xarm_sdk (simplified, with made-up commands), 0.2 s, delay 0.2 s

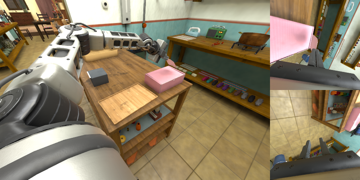R 539 -209 152, 32 49 -81, -13 87 47, 30. L 645 396 195, 83 -12 -55, 54 -8 84, 0. Base. Head 49 39. Camera 96 65 433, 51 58 -63, 75 -66 0
right.set_servo_cartesian([538.7, -209.5, 152.4, 149.8, 20.1, 176.9])
right.set_gripper_position(232)
left.set_servo_cartesian([644.6, 396.3, 194.5, 123.2, 0.1, 81.6])
left.set_gripper_position(1)
base.move(0.0, 0.0, 0.0)
head.move(48.7, 39.0)

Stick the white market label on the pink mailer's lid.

right.set_servo_cartesian([538.8, -209.6, 152.0, 149.8, 20.1, 176.9])
left.set_servo_cartesian([641.8, 397.8, 172.5, 120.3, -0.2, 81.6])
left.set_gripper_position(0)
